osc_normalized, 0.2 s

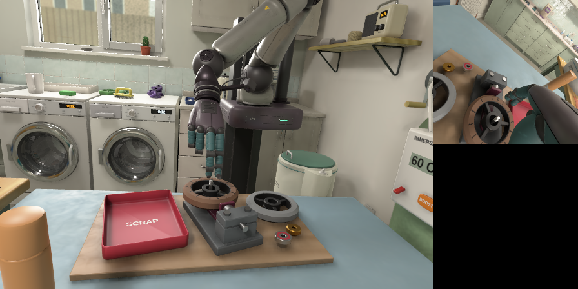R 515 -225 124, 2 -1 -100, 100 -7 2, 96, tips 15 -12 123, 24 104 125, 5 102 126, -10 41 66, -21 39 59. Camera 1079 -318 330, -95 17 -28, 16 99 7

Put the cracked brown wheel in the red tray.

[0.000, 0.000, 0.000, 0.000, 0.000, 0.000, -0.99, 0.000, 0.000, 0.000, 0.000, 0.000, 0.000, 0.000, 0.000, 0.000, 0.000, 0.000, 0.000, 0.000, 0.000, 0.000]
